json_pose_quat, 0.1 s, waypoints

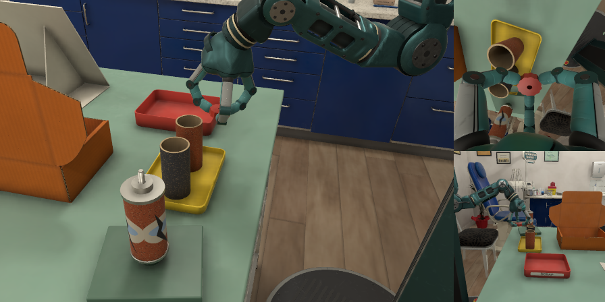R 341 226 982, 8 8 -99, -98 -19 -9, 34, tips 0 -25 136, 22 13 136, -22 13 136. Base. Camera -33 720 1320, 48 -67 -56, -80 -60 4
{"arm": {"position": [0.341, 0.226, 0.982], "rotation": [0.054, -0.771, 0.634, -0.005], "gripper": 0.034, "thumb": [0.000, -0.025, 0.136], "index": [0.022, 0.013, 0.136], "middle": [-0.022, 0.013, 0.136]}, "base": [0.000, 0.000, 0.000]}

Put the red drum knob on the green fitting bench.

{"arm": {"position": [0.349, 0.203, 0.964], "rotation": [0.048, -0.747, 0.663, -0.010], "gripper": 0.019, "thumb": [0.000, -0.020, 0.134], "index": [0.015, 0.008, 0.131], "middle": [-0.015, 0.010, 0.133]}}
